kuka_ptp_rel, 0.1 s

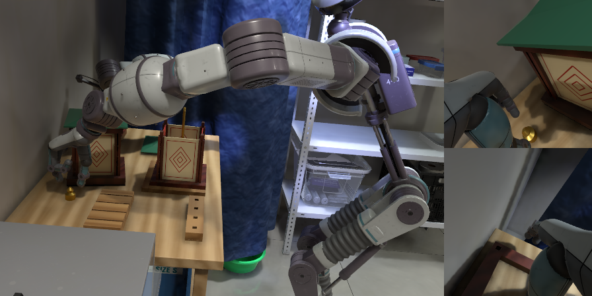R joints 105 -6 -76 42 32 -101 119, 949 72 858, 13 4 -99, 28 -96 0, 119, tips 21 -38 135, 30 154 136, 6 154 137. L joints -28 112 33 95 73 -30 42, 760 543 864, -1 0 -100, -100 -7 1, 26, tips 22 -26 153, 22 -90 154, 8 -54 93. Torso joints 407. Base. Camera 80 1474 1410, 25 -90 -35, -95 -30 10

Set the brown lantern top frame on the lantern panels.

R: PTP_REL {A1 0.01, A2 -0.29, A3 -1.56, A4 -0.89, A5 1.20, A6 1.12, A7 0.60}
L: PTP_REL {A1 0.13, A2 -0.02, A3 0.02, A4 0.00, A5 0.12, A6 -0.07, A7 -0.13}
L: GRIP(25.8)
SET_torso({t1 -0.9})
